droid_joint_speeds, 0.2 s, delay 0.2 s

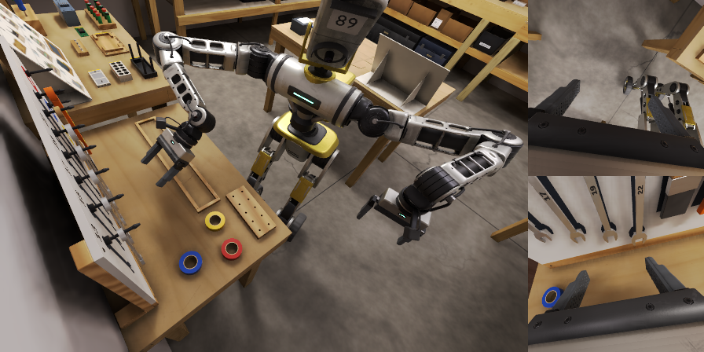R joints 96 50 -106 119 32 -78 -83, 538 -224 172, 78 -21 -59, -27 -96 -1, 90. L joints 34 106 -25 126 107 -91 28, 286 391 212, 0 0 -100, 0 -100 0, 110. Torso joints 335. Base. Camera 752 215 760, -56 -25 -79, -57 81 16

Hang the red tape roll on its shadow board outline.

[-0.24, -0.88, 0.25, -0.79, 0.69, -0.08, -0.09, 0.18, 0.00, 0.00, 0.00, 0.00, 0.00, 0.00, 0.00, 0.00, 0.001, 0.000, 0.000, 0.00]
